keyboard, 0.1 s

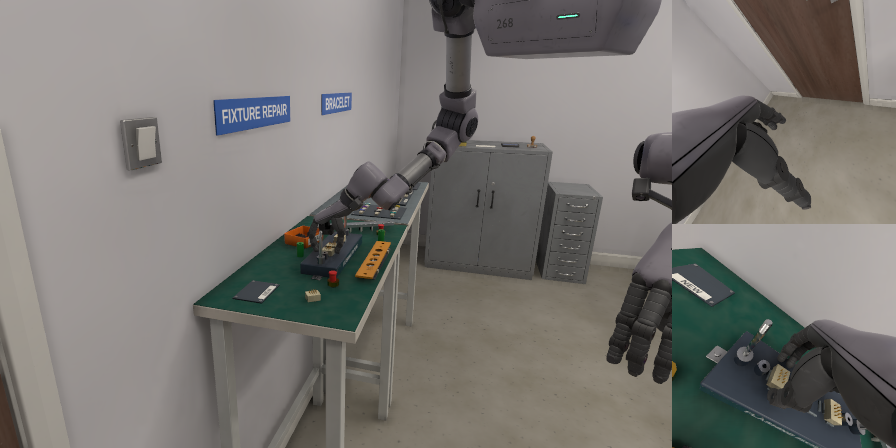R -21 424 1123, -1 100 0, -95 -1 31, 42, tips 15 18 124, 23 75 126, 5 75 125, -11 40 66, -27 37 59. L 352 270 431, 0 100 0, 79 0 62, 96, tips 15 12 123, 26 -105 124, 5 -106 125, -16 -106 122, -40 -102 103. Base. Camera 476, 0 30 95, 100 -1 0

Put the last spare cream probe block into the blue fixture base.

R> d1 r12
